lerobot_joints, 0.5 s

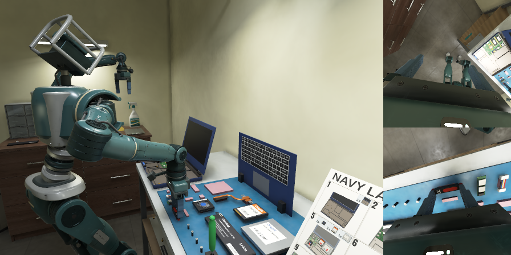R joints 92 129 -118 126 -108 71 -149, 148 -501 31, -1 -1 -100, 51 86 -2, 57. L joints 142 37 -124 80 -52 99 -146, 472 250 406, 0 0 -100, 0 -100 0, 110. Torso joints 407. Base. Camera -380 -999 490, 76 62 -21, 63 -78 -1
{"right_j1.pos": 92.4, "right_j2.pos": 128.9, "right_j3.pos": -117.7, "right_j4.pos": 126.0, "right_j5.pos": -108.0, "right_j6.pos": 71.0, "right_j7.pos": -148.5, "right_grip.pos": 52, "left_j1.pos": 141.5, "left_j2.pos": 37.0, "left_j3.pos": -123.7, "left_j4.pos": 80.4, "left_j5.pos": -52.0, "left_j6.pos": 98.6, "left_j7.pos": -145.7, "left_grip.pos": 100, "t1.pos": 407.2, "forward.pos": 0.0, "left.pos": 0.0, "turn_left.pos": 0.0}

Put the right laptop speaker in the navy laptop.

{"right_j1.pos": 91.5, "right_j2.pos": 129.4, "right_j3.pos": -114.3, "right_j4.pos": 128.0, "right_j5.pos": -106.3, "right_j6.pos": 73.2, "right_j7.pos": -147.8, "right_grip.pos": 39, "left_j1.pos": 141.5, "left_j2.pos": 37.0, "left_j3.pos": -123.7, "left_j4.pos": 80.4, "left_j5.pos": -52.0, "left_j6.pos": 98.6, "left_j7.pos": -145.8, "left_grip.pos": 100, "t1.pos": 407.2, "forward.pos": 0.0, "left.pos": 0.0, "turn_left.pos": 0.0}
